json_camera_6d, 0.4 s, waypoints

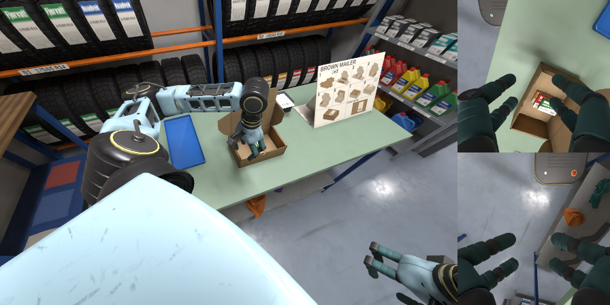R 366 293 358, 0 56 83, -71 -58 40, 39, tips 19 -28 112, 19 27 112, -19 27 112, -19 -28 112. L 64 -11 552, 1 57 82, -70 -58 41, 47, tips 18 31 131, 19 -31 131, -19 -31 131, -19 31 131. Base. Head 46 55. Camera 1490, 0 -57 -82
{"right": {"position": [0.366, 0.293, 0.358], "rotation": [-0.708, 0.584, -0.397, -0.706, -0.583, 0.401], "gripper": 0.039, "thumb": [0.019, -0.028, 0.112], "index": [0.019, 0.027, 0.112], "middle": [-0.019, 0.027, 0.112], "ring": [-0.019, -0.028, 0.112]}, "left": {"position": [0.064, -0.011, 0.552], "rotation": [-0.712, 0.580, -0.396, -0.702, -0.584, 0.408], "gripper": 0.047, "thumb": [0.018, 0.031, 0.131], "index": [0.019, -0.031, 0.131], "middle": [-0.019, -0.031, 0.131], "ring": [-0.019, 0.031, 0.131]}, "base": [0.000, 0.000, 0.000], "head": [0.798, 0.959]}

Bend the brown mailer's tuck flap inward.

{"right": {"position": [0.366, 0.293, 0.358], "rotation": [-0.708, 0.584, -0.396, -0.706, -0.583, 0.401], "gripper": 0.103, "thumb": [0.019, -0.063, 0.131], "index": [0.019, 0.061, 0.132], "middle": [-0.019, 0.061, 0.132], "ring": [-0.019, -0.061, 0.132]}, "left": {"position": [0.064, -0.011, 0.552], "rotation": [-0.706, 0.583, -0.402, -0.709, -0.577, 0.407], "gripper": 0.047, "thumb": [0.018, 0.031, 0.131], "index": [0.019, -0.032, 0.131], "middle": [-0.019, -0.032, 0.131], "ring": [-0.019, 0.032, 0.131]}, "base": [0.000, 0.000, 0.000], "head": [0.797, 0.959]}
